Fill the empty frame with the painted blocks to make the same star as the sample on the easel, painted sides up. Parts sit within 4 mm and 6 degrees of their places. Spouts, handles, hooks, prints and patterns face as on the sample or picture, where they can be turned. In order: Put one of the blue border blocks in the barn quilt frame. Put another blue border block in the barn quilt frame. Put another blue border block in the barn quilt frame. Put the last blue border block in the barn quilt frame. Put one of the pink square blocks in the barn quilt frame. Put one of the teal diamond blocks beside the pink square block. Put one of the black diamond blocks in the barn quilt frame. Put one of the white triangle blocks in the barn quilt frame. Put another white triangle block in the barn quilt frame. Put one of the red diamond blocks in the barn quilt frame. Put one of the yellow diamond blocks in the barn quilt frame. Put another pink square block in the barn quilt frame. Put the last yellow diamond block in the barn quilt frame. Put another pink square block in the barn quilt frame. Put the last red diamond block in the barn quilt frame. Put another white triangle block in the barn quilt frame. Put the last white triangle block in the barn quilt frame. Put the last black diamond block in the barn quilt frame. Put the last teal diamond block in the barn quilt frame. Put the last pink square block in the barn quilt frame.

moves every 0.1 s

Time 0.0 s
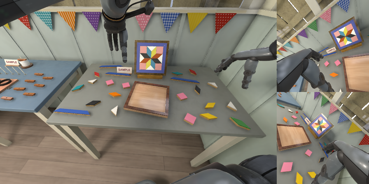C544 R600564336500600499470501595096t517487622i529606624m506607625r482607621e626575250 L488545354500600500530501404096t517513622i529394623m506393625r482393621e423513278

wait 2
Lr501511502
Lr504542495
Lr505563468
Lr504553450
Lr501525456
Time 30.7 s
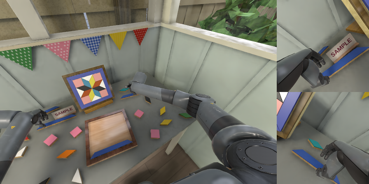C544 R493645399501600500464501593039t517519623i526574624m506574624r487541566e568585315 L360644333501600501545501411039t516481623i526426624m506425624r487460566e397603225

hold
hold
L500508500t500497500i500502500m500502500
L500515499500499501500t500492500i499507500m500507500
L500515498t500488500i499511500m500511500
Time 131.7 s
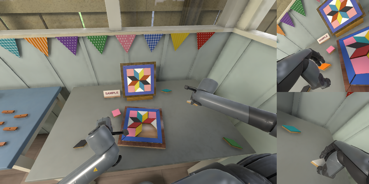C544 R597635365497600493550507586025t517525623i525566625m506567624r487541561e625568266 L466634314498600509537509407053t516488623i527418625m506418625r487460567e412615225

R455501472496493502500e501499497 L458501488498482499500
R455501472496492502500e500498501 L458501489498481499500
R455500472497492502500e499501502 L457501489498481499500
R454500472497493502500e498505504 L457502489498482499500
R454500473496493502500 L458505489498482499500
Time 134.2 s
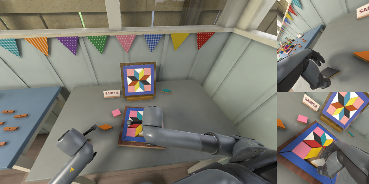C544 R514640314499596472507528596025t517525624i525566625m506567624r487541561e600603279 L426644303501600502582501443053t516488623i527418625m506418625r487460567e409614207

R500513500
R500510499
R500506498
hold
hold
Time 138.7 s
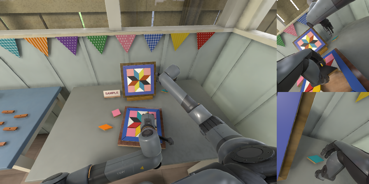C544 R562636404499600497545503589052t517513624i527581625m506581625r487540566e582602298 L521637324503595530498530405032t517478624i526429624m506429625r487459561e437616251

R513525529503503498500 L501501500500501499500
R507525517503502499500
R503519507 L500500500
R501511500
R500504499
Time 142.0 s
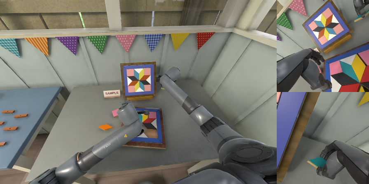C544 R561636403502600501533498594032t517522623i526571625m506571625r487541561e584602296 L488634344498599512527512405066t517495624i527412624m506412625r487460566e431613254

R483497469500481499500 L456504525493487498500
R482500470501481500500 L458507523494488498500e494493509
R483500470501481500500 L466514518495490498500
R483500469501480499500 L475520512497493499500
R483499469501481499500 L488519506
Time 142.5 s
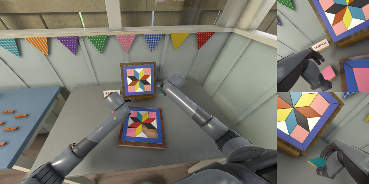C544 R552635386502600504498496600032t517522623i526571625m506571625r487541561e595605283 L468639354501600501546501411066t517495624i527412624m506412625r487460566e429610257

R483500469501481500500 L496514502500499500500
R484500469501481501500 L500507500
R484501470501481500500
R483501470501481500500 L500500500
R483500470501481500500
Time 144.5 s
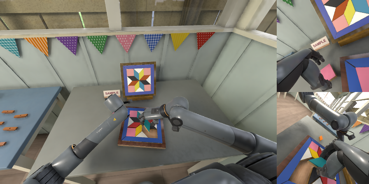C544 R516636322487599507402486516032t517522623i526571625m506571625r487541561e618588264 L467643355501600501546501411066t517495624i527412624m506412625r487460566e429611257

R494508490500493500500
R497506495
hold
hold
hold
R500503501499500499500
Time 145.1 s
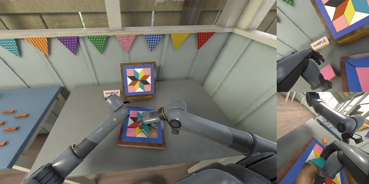C544 R515639319487599507401486510032t517522623i526571625m506571625r487541561e617589265 L467643355501600501546501411066t517495624i527412624m506412625r487460566e429611257

R499507501499499498500
R498510500
R498511499
R499507499
hold
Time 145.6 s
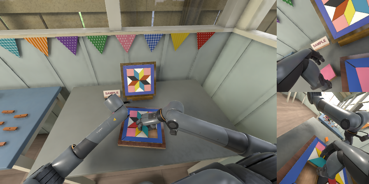C544 R514643319488599505401488509032t517522623i526571625m506571625r487541561e616591266 L467643355501600501546501411066t517495624i527412624m506412625r487460566e429611257

hold
hold
R499500500t501502500i500499500m500498500 L499508500t500495500i499506500m500506500
R499501500t501500500i500499500m500499500 L499516500t500489500i499512500m500511500
R499501500t500499500i500501500m500501500 L500515500t500489500i499512500m500512500
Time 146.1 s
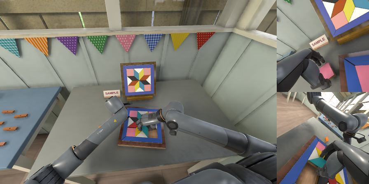C544 R514643319488599506401488509033t517521623i526571625m506571625r487541561e616591266 L467647355501600501546501411052t517488624i527420625m506420625r487460566e429611256

R499500500t500499500i500502500m500502500 L500510500t500490500i500505500m500505500
R499498500t500498500i500503500m500503500 Lt500502500
R500495501t500497500i500505500m500505500r500500501 L499503499500499500500t501498499i500501500m500501499r500500499
R502486505t500496500i501505500m500505500r500499503 Lt501497499i500503500m500503499r500500497
R505478511499500499500r500499504 Lt501495500
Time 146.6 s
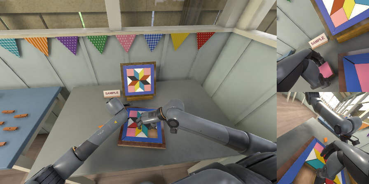C544 R514639321488599506401488509043t517518623i526576625m506577625r487541563e616590267 L467649355501600501547501412048t517487623i526423625m506423624r487460564e429612256

R512478524499500498500r500499504 Lt500495500i500503500r500500497
R518483536499500497500t500499500r500500503 L500498500m500503500r500500498
R521491543498500496500 L500490500r500499498
R521496545498500496500 L501479500r500499498
R521498545498500496500 L504466498500501500500e496493507
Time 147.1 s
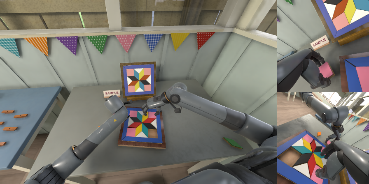C544 R524633341495600503401495509045t517516623i526577625m506578625r487540566e615584277 L467643354501600501547501412047t517487624i526423625m506423625r487459561e429611256

R521499543498500496500 L511458494500503500500
R518499538499500497500 L524467485500507500500
R516499532499500497500 L537482476500510500500
R512500522 L543496471500512500500
R507500513 L544502470499512500500
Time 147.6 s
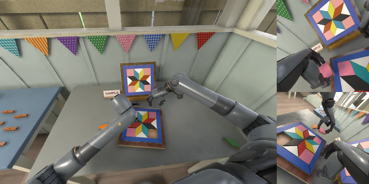C544 R533633357499600500400499509045t517516623i526577625m506578625r487540566e610584287 L481632345501600502534502406047t517487624i526423625m506423625r487459561e431612256

R503500506500501499500 L544504469499512500500e503501499
L544504470500512500500e498496505
L543505471500512500500e503499504
L544505471499512499500e511503501
L545504470499512499500
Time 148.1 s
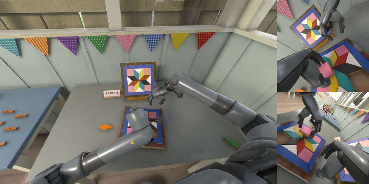C544 R533633359500600500400500510045t517516623i526577625m506578625r487540566e609584288 L507635327501600501510501401047t517487624i526423625m506423625r487459561e434612257

L544504471500512500500
L539504474500511500500
L533505478500509500500
L523506484500506499500
L514506490500504499500
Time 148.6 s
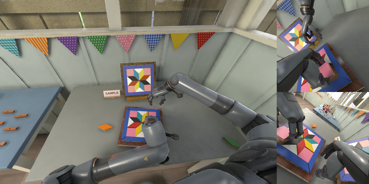C544 R533633359500600500400500510045t517516623i526577625m506578625r487540566e609584288 L525637316501600501494501400047t517487624i526423625m506423625r487459561e441614256

L506504495
hold
hold
L499500501
hold
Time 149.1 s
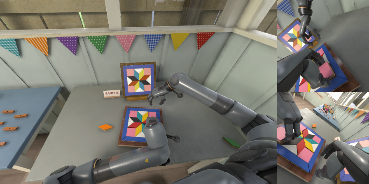C544 R533633359500600500400500510045t517516623i526577625m506578625r487540566e609584288 L526638315501600501493501400047t517487624i526423625m506423625r487459561e442614256

L500500500
hold
hold
hold
L500500499
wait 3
L500502500500500501500
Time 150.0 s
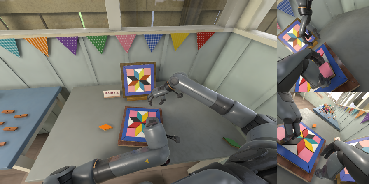C544 R533633359500600500400500510045t517516623i526577625m506578625r487540566e609584288 L526638315501600501493501400047t517487624i526423625m506423625r487459561e442614256

L500505500
L500505500
L499505500
hold
L500501500
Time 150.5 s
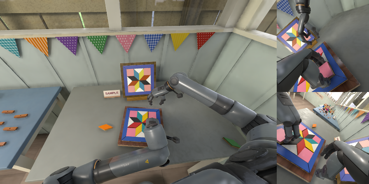C544 R533633359500600500400500510045t517516623i526577625m506578625r487540566e609584288 L526641315500600501493501400047t517487624i526423625m506423625r487459561e442615256

hold
L500500500
R501499500t500497500i500502500m500502500 Lt500497500m500502500
R509495500500504500500t500492500i501508500m500508500 L500501500t500499500i500501500m500501500
R519490499500509500500t500487500i501513500m500513500 Lt500501500i500499500m500499500
R528486498500513500500t500483500i502517500m500516500 Lt500501500i500498500m500498500
R534483498500515500500t500484501i502517500m500517500 L500499499500501500500t500502500i500497500m500498500
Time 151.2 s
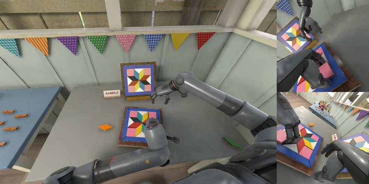C544 R539630359500600500402500519064t517507624i527587625m506588625r487540566e615580283 L526641315501600501493501400049t517488624i526422625m506422625r487459561e442615255

R535483499500516500500t500486499i501509500m500513499 L500498499t500503500i500497500m500497500
R534483499500516500500i500504500 L498495500t500506500i501493500m500493500r500500501e497497504
R530485499500514500500t500497499i500502499 L491487500500504500500t500510500i501489500m500488500r500501503
R525488499500511500500 L482480499500508500500t500514500i501485500m500485500r500501505
R517492499500507500500 L472476498499512500500t500516499i501485500m500483499
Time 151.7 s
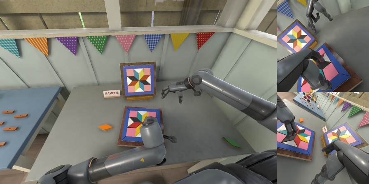C544 R558621358500600500412500547094t517491623i528600625m506603624r487540566e622571271 L522636315501600501486501401072t516498624i528410625m506410625r487460563e437613256

R510494500500505500500 L466475497499515500500i501489500m500487499r500500503
R504497500 L464476497499516500500
L465478497499516500500i500497500
L469480497500514500500
L474483498500512500500
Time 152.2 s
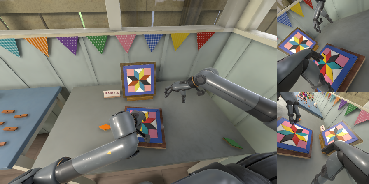C544 R561620358500600500414500551094t517491623i528598626m506603624r487540566e624570269 L504624313501600500459501409095t516510623i529398625m506397624r487460566e418609252

R501500500 L482488499499509500500e480489497
L489492499499505501500
L495496500500502501500
hold
hold
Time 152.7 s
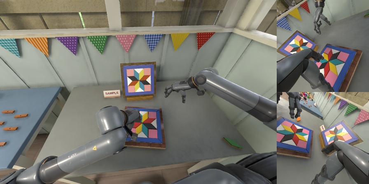C544 R561620358500600500414500551094t517491623i528598626m506603624r487540566e624570269 L498620312500600500451500413095t516510623i529399625m506397624r487460566e412605251

hold
hold
hold
hold
hold
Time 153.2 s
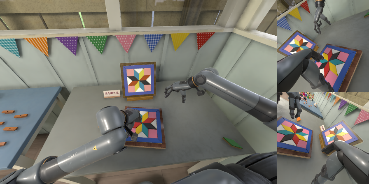C544 R561620358500600500414500551094t517491623i528598626m506603624r487540566e624570269 L498620312500600500451500413095t516510623i529399625m506397624r487460566e412605252

hold
hold
hold
hold
hold
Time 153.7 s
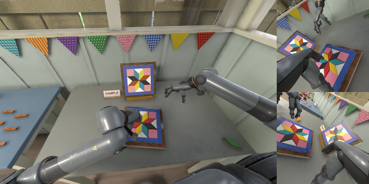C544 R561620358500600500414500551094t517491623i528598626m506603624r487540566e624570269 L498620312500600500451500413095t516510623i529399625m506397624r487460566e412605252

done
